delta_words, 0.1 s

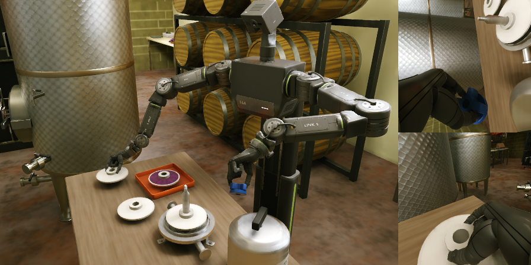R -432 739 1330, -26 68 -68, -93 0 36, 31, tips 13 8 105, 12 67 105, 5 37 55, -8 34 50, -17 33 45. L 107 498 790, -13 71 -69, 98 0 -19, 14, tips 13 -19 104, 13 -54 105, 5 -38 53, -9 -36 47, -19 -35 43. Camera 802, 0 38 92, 100 1 0

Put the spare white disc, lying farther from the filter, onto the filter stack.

R right 1 up 11 tipaway 0 close 15t502529494i503473493m500501498r499501498l500500499 L right 1 tipaway 0 close 14t501485496i502516495m500500501r500501500l500500500
